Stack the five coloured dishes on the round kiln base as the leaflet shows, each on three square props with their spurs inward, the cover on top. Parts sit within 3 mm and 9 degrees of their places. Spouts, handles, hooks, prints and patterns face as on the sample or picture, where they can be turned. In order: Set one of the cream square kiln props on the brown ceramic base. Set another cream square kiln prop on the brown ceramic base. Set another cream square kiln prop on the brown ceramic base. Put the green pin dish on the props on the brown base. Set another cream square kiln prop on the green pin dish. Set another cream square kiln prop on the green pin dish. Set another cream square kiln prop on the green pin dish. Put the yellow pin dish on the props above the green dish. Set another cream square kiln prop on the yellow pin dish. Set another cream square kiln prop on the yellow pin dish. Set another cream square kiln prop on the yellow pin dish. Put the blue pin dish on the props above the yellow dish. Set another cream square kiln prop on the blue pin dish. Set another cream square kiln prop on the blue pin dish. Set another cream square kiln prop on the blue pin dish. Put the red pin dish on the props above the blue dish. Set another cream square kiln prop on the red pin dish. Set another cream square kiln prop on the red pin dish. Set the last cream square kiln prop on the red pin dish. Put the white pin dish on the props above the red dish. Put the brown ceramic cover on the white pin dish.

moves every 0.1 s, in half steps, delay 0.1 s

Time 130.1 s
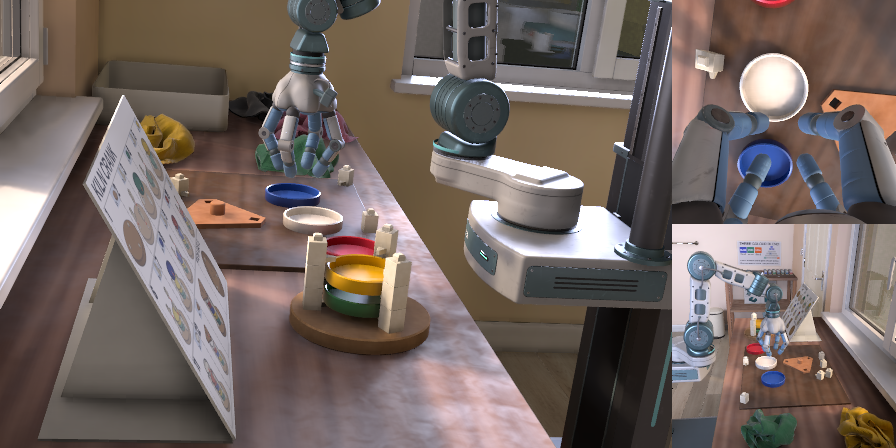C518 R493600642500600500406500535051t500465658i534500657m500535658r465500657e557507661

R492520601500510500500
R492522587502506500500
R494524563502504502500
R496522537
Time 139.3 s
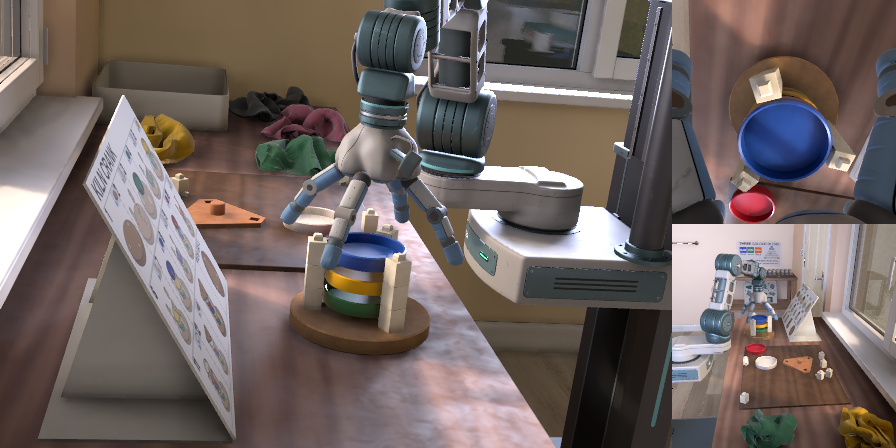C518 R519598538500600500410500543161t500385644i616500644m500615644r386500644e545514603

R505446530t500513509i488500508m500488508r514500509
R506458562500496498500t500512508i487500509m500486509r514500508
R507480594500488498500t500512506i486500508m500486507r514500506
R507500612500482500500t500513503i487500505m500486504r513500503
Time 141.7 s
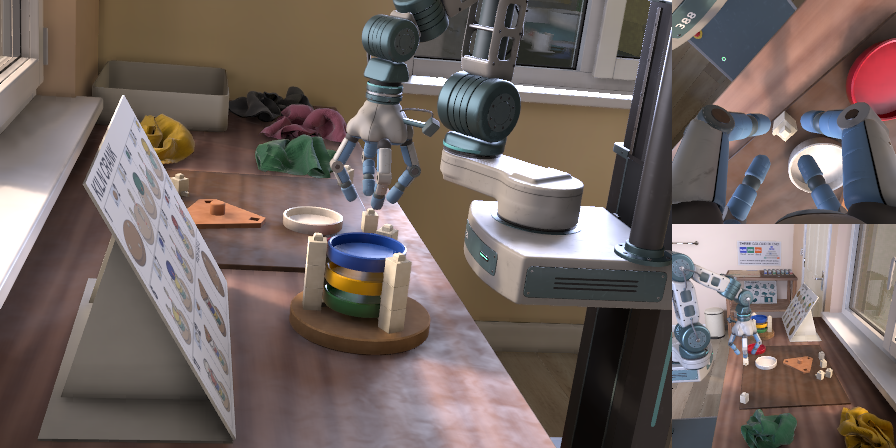C518 R526608633500600500401500485049t500467656i537500657m500535656r465500656e575507671

R500504500500498500500t500502501i498500501m500498501r502500501
R500514498t500502501i498500501m500498501r502500501
R500526498500496500500t500504501i496500501
R500536498t500504500i496500500m500496500r504500500
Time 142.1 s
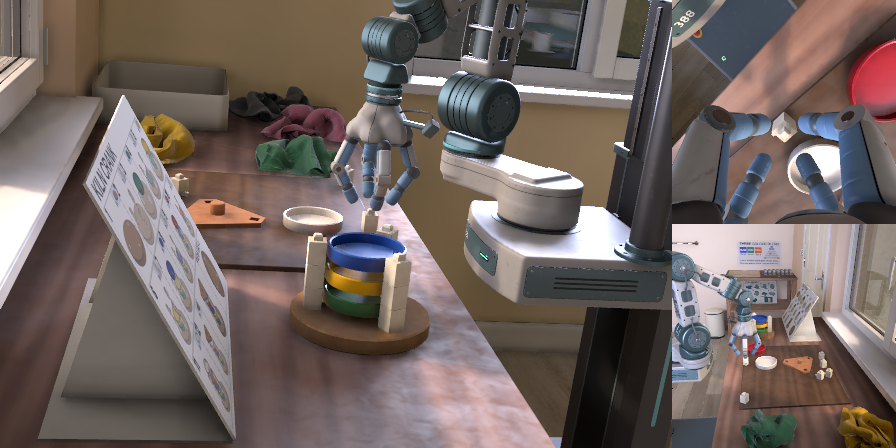C518 R526609633500600500401500485047t500467657i534500657m500533657r467500657e575507671

R500538498500498500500t500505500i495500500m500496500r504500500
R502530500t500506500i495500500m500496500r504500500
R500516500t500505500i495500500m500496500r504500500
R500506502t500505500i495500500m500496500r504500500
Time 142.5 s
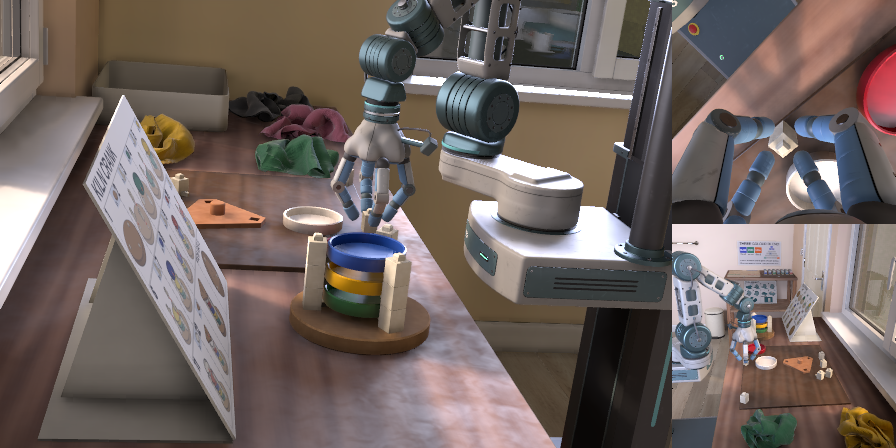C518 R526616632500600500401500483037t500472657i530500657m500529657r471500657e570507667

Rt500505500i495500500m500496500r504500500
R500500500t500505500i495500500m500496500r504500500
Rt500505500i495500500m500496500r504500500
Rt500505500i495500500m500496500r504500500
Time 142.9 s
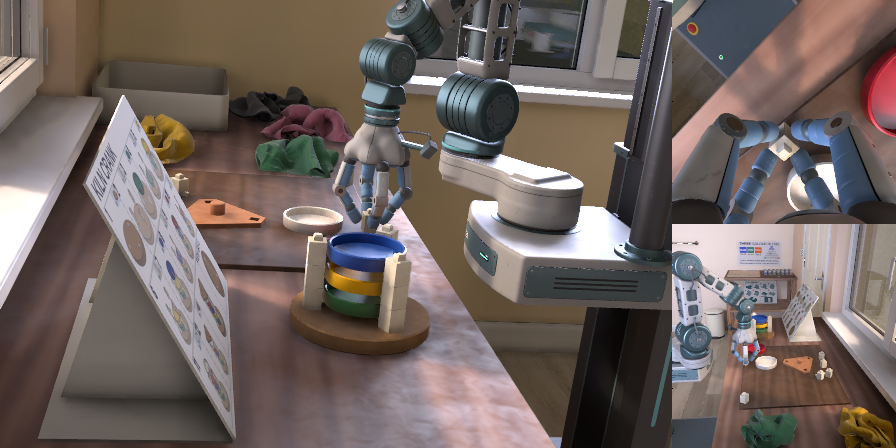C518 R526617633500600500401500483025t500480658i523500657m500524657r476500657e570507667

Rt500503500i495500500m500496500r504500500
Rt500500499i498500500m500501500r504500500
R500496500t500503499i497500499m500497499r502500500
R500486500t500507497i491500496m500491496r507500497
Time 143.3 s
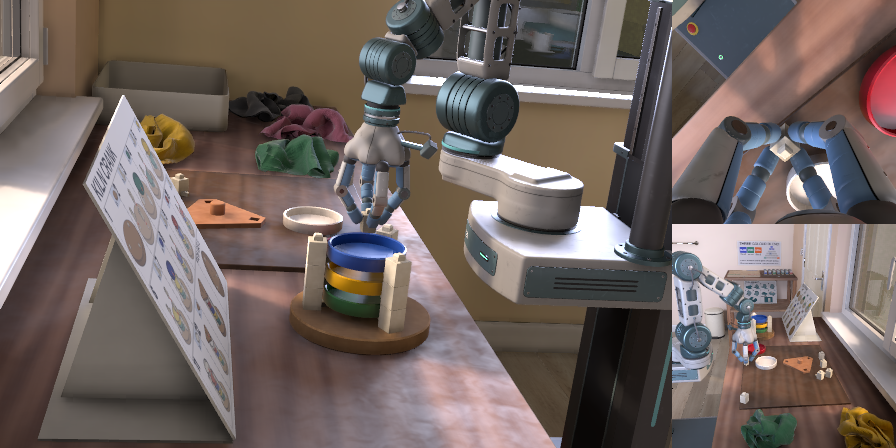C518 R526617632500600500401500483021t500482658i520500658m500522658r479500658e570507667

R500470500t500511495i486500492m500485493r512500493
R500452498t500511494i484500491m500484492r515500492
R500438482500498500500i485500492
R501430454500496500500t500510495
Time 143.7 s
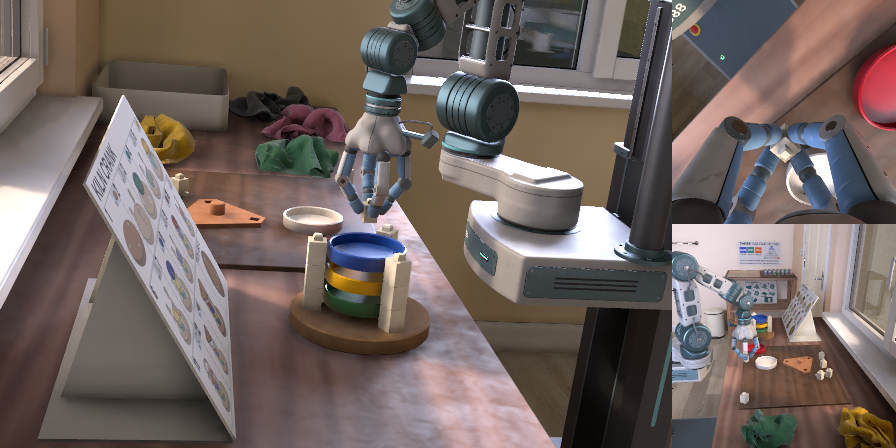C518 R526611632500600500401500483018t500484657i518500657m500521657r481500657e573507670

R503436425500494500500
R503450405500490500500
R502464393500486498500
R501472389500486498500
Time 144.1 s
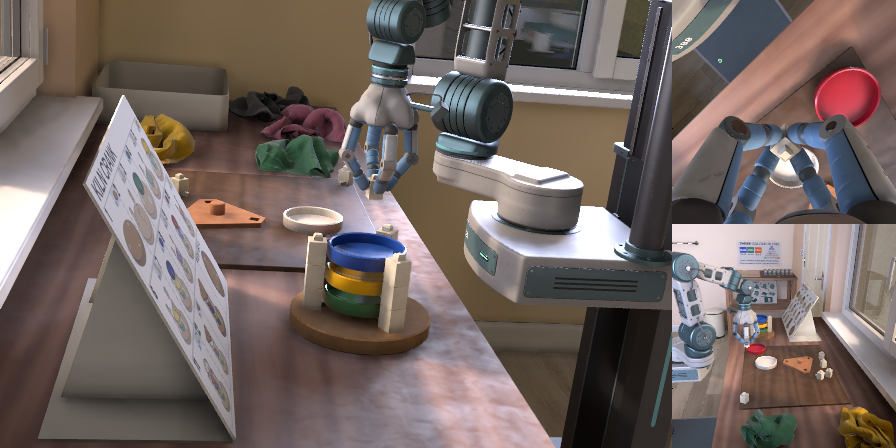C518 R526598619499600500402499479018t500484657i518500657m500521657r481500657e571507669

R503474389500486500500
R503474391500486500500
R503474391500486500500
R501476391500486500500
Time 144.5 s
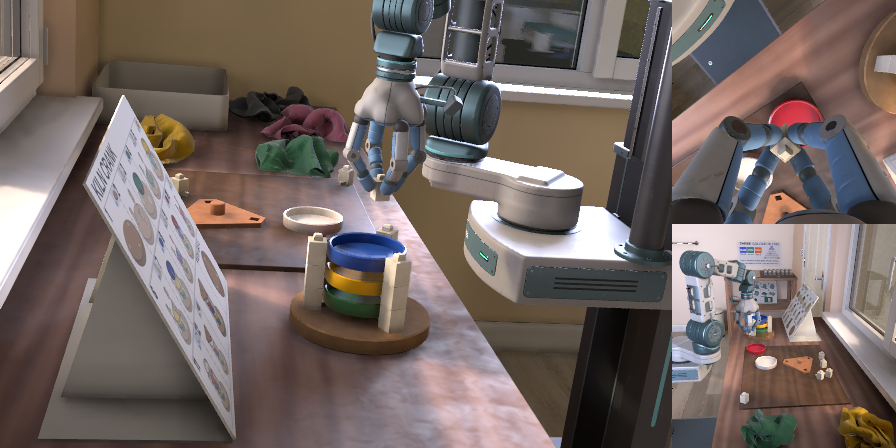C518 R527592596500600500405500469018t500484657i518500657m500521657r481500657e561507656

R503476389498486500500e468512419
R503476389498486500500e470514417
R501474391498486500500e471516414
R502474393498486500500e475514410
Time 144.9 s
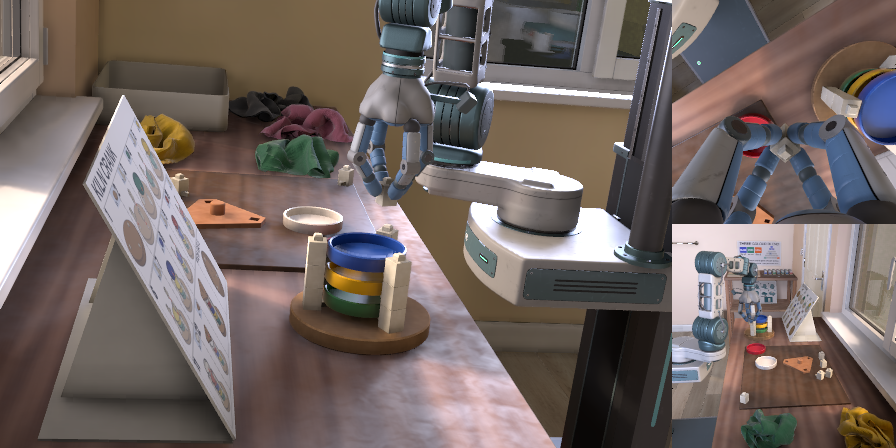C518 R527588575500600500408500460018t500484657i518500657m500521657r481500657e554509638

R503476391498486500500e479518410
R503476389498486500500e480520403
R503476391498488502500e486524401
R502478393500488502500e490530400
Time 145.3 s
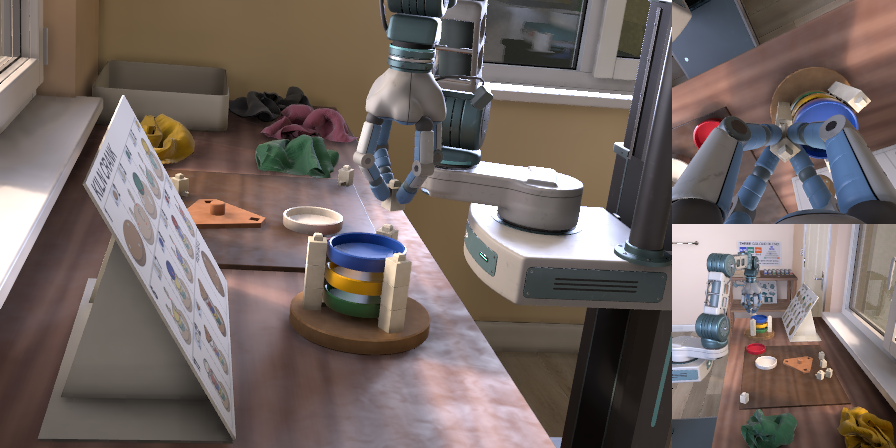C518 R528582549501600500413501450018t500484657i518500657m500521657r481500657e549513618

R503484403500490500500e491528408
R502492419498494500500
R500500444
R501508468
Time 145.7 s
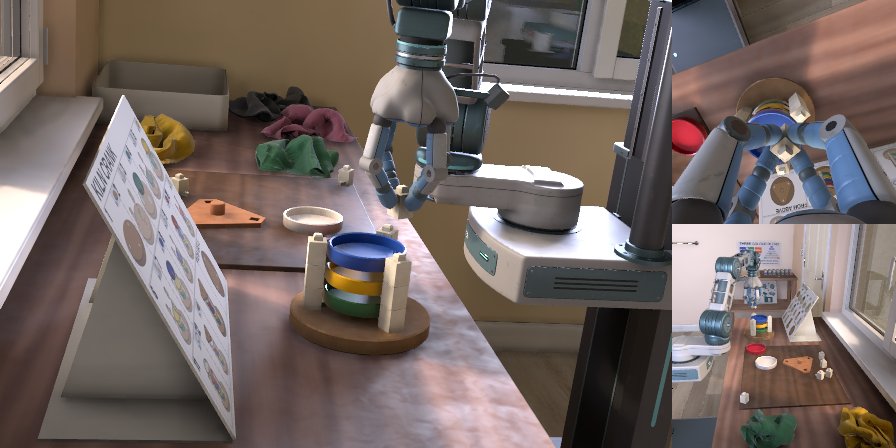C518 R528578529500600501417501444018t500484657i518500657m500521657r481500657e546518599

R501510486
hold
hold
hold
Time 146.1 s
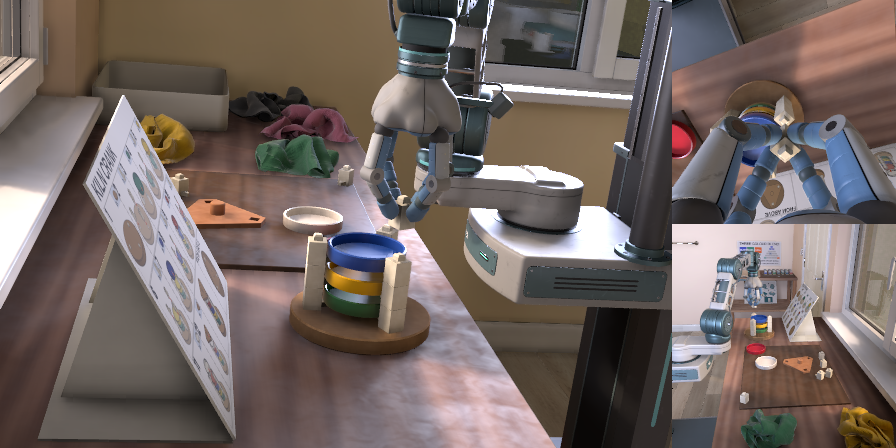C518 R528580525500600500417500444018t500484657i518500657m500521657r481500657e546520594

R500504500
R500512500
R502524502500498500500
R504532502
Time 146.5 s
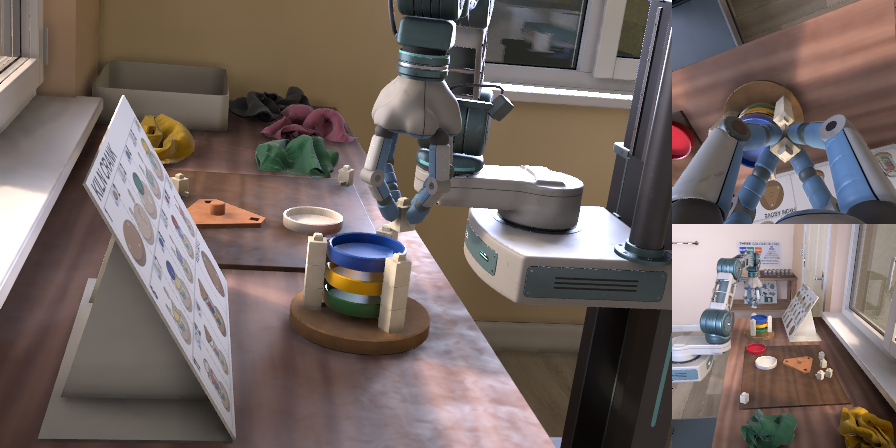C518 R528581525500600500417500444018t500484657i518500657m500521657r481500657e546520595

R504532502
R502528500
R500520500
R500516500
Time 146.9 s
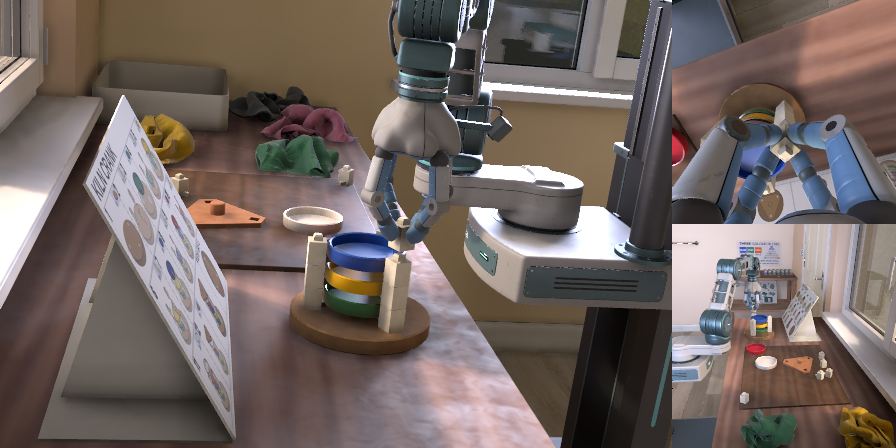C518 R529587525500600500418500443018t500484657i518500657m500521657r481500657e546521595

R500512502
R500510502
R500506500
hold
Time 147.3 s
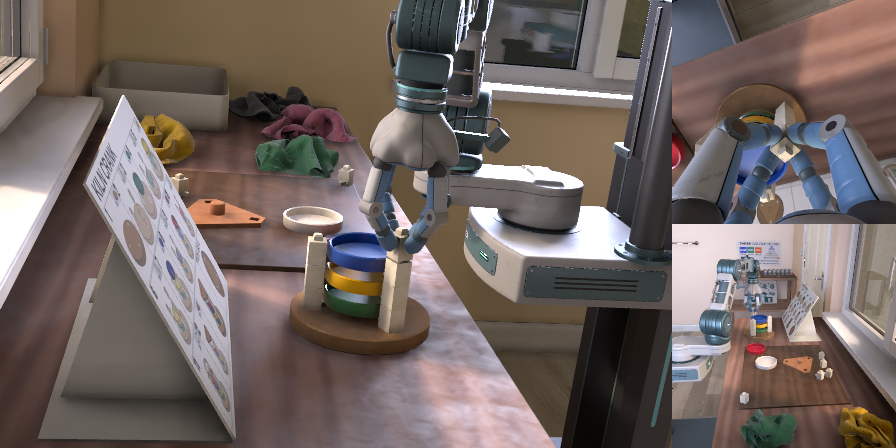C518 R529590525500600500418500443018t500484657i518500657m500521657r481500657e546521595

Rt500509496m500484492
hold
hold
R500498500t500505498i493500497m500492497r507500497
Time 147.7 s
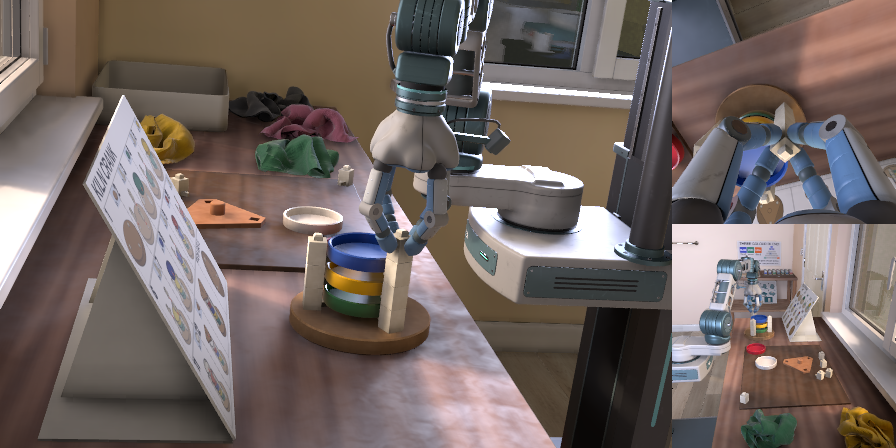C518 R529591525500600500418500443018t500484657i518500657m500521657r481500657e546521595

R500496500t500501500i499500500m500501500r501500500
R500488500t500498500i502500500m500502500r498500500
R500478502t500496500i504500500m500504500r496500500
R496462504t500488499i510500499m500510499r489500499
R487450513t500483500i515500500m500515500r484500500
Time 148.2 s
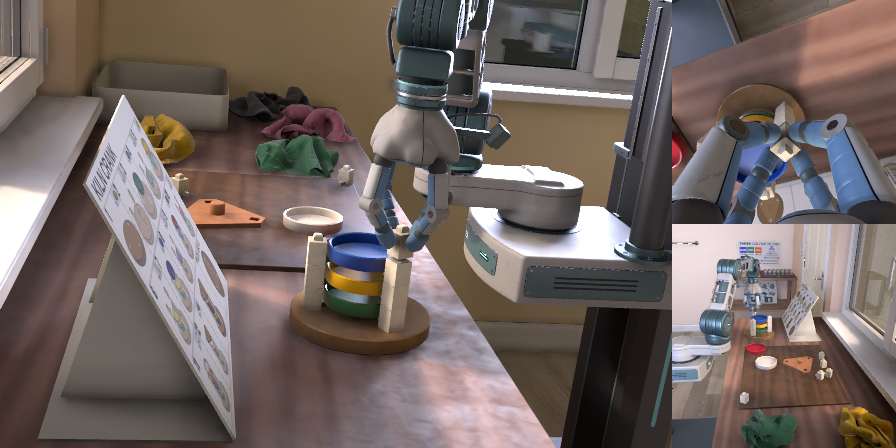C518 R529588525500600500418500443024t500481658i521500658m500524657r478500657e546521595

R466458540t500487500i512500500m500509500r489500500
R444476564500502500500
R432496581500504500500
R430510583502506500500
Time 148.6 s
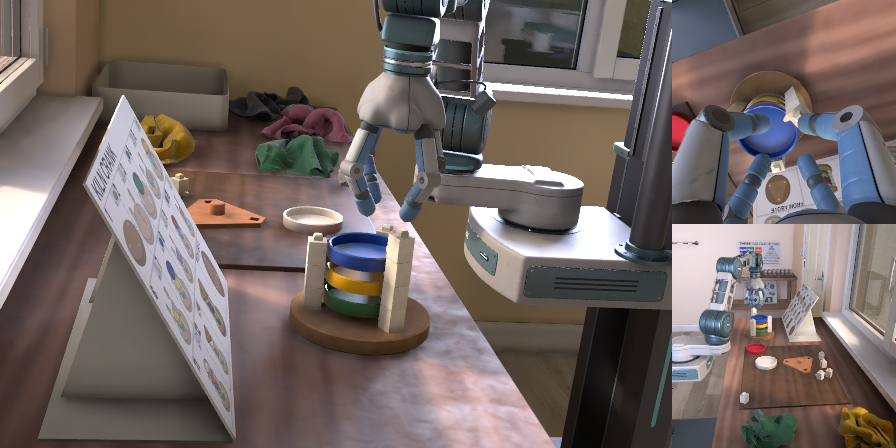C518 R522580532500600499417500444051t500465658i534500657m500535657r465500657e545518601

R430518583502508500500
R430520581500508500500
R430520583500508500500e483500554
R430520583500508500500e481506548
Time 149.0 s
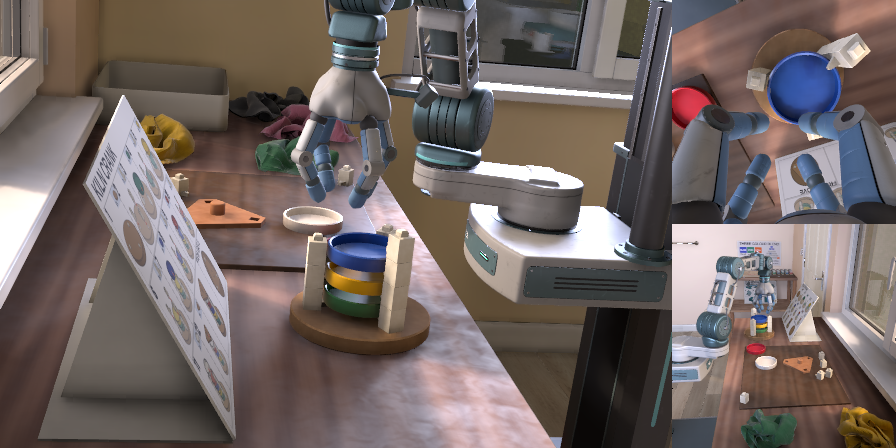C518 R509583548500600500415500447051t500465658i535500657m500535657r465500657e541516614

R428520581500508500500
R428518581500508500500
R430518583502508500500
R430520583500508502500
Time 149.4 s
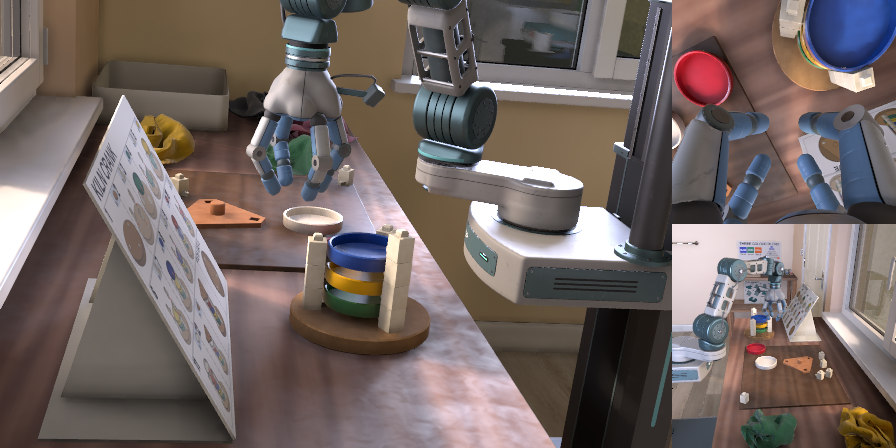C518 R494587565500600500412500452051t500465658i535500657m500535657r465500657e537517624

R430520581500508502500
R430520583500508500500
R430520581500508500500
R430520583500508500500
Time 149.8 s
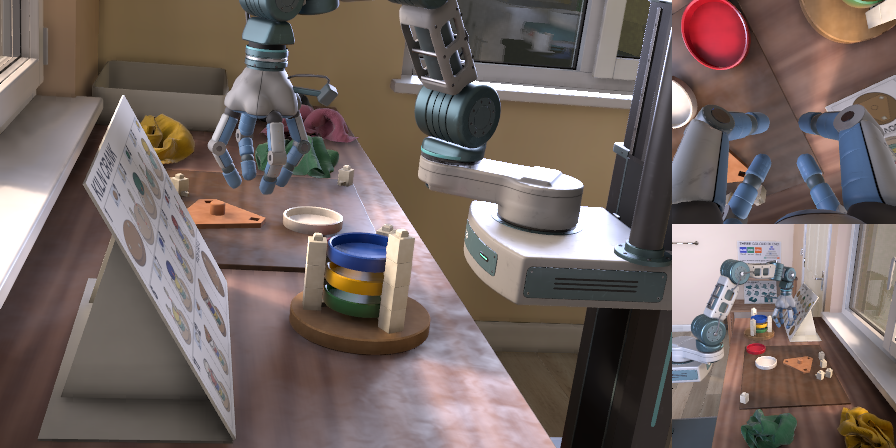C518 R478592584500600500409500458051t500465658i535500657m500535657r465500657e532518631

R430520581502508502500
R428520581502508502500
R430520581500508500500
R430520583500508500500e459530530
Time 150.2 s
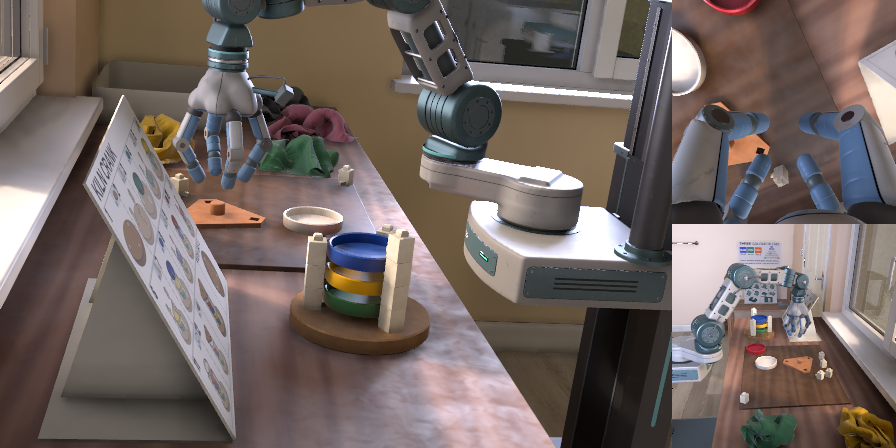C518 R463596602500600500407500463051t500465658i535500657m500535657r465500657e525521636

R430520583500508502500
R430520581500508502500
R429522579500508502500
R433524577500506500500
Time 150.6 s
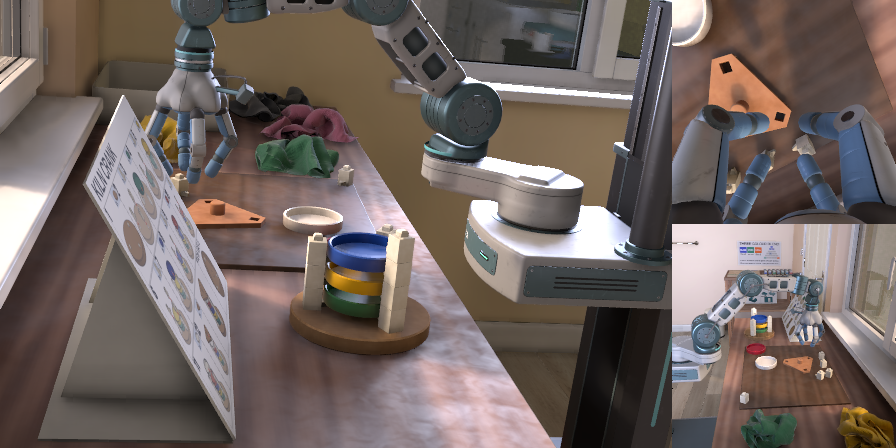C518 R448600619500600500405500469051t500465658i535500657m500535657r465500657e516527642

R444524566500504502500
R455526553
R471524531
R485520516
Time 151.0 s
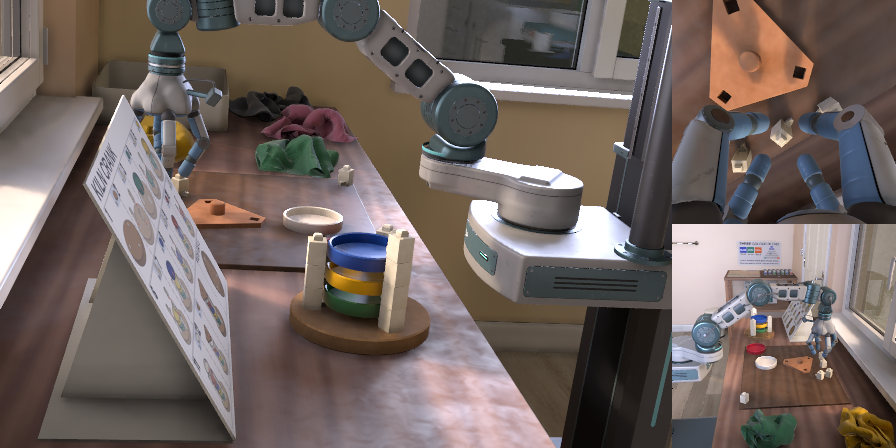C518 R436605633500600500404500472051t500465658i535500657m500535657r465500657e507535646

R494510505
hold
R500500500
hold
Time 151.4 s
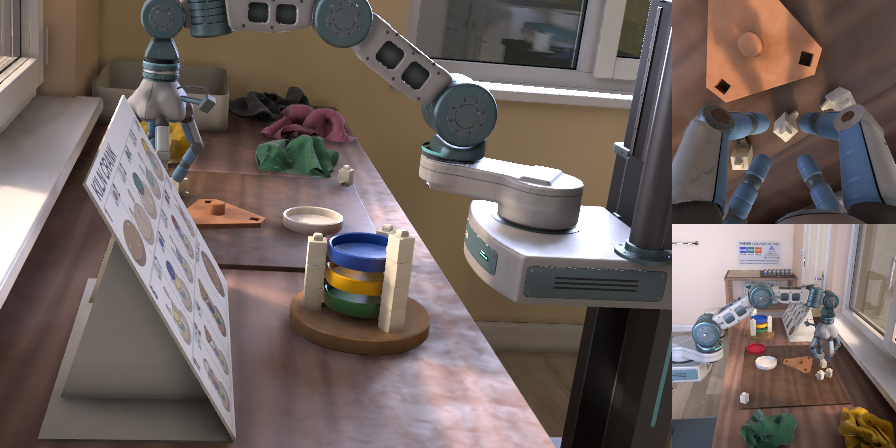C518 R434608636500600500404500472051t500465658i535500657m500535657r465500657e505537646

hold
R500510498t500505500i495500500m500495500r504500500
R498522498500496500500
R498534498t500505500i495500500r504500500
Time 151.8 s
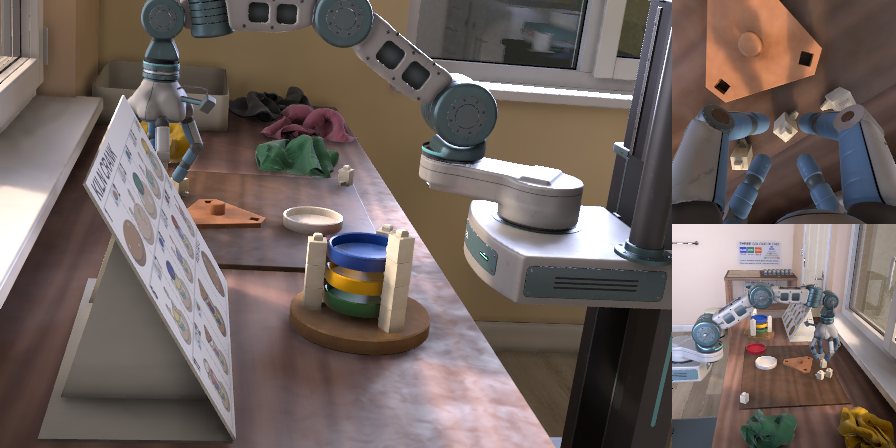C518 R434609635500600500404499472049t500466658i534500657m500534657r466500657e505537646

R498538498500496500500t500505500i495500500m500495500r504500500
R500532498t500505500i495500500m500495500r504500500
R500524500t500505500i495500500m500495500r504500500
Rt500505500i495500500m500495500r504500500
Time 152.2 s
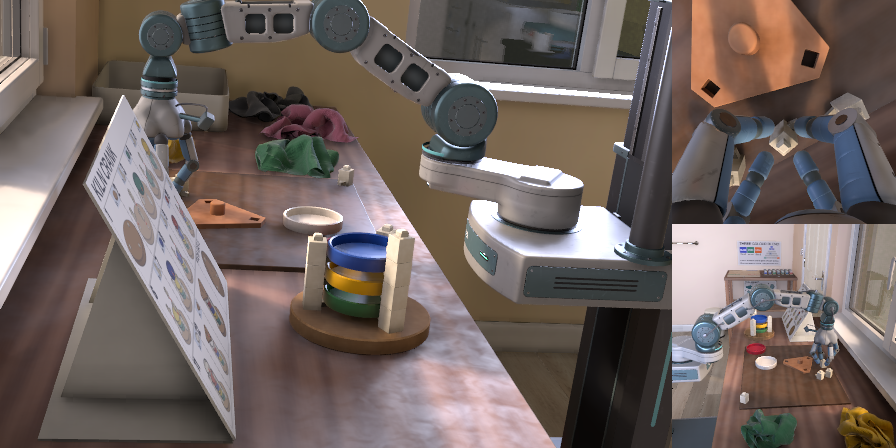C518 R433615635500600500405500469038t500472658i529500657m500529657r470500657e504539646

Rt500505500i495500500m500495500r504500500
R500500500t500505500i495500500m500495500r504500500
R500500500t500505500i495500500m500495500r504500500
Rt500505500i495500500m500495500r504500500
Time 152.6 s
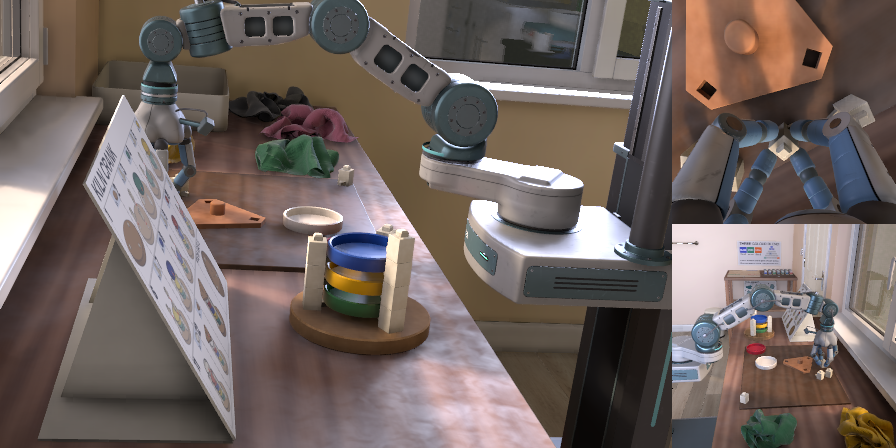C518 R433617635500600500405500469026t500478658i523500657m500523657r475500657e504540646

Rt500501500i495500500m500499500r504500500
Rt500500499i500500499m500500499r504500500
R500498500i500500499m500500499r504500500
R500490500t500506498i493500497m500492497r504500498
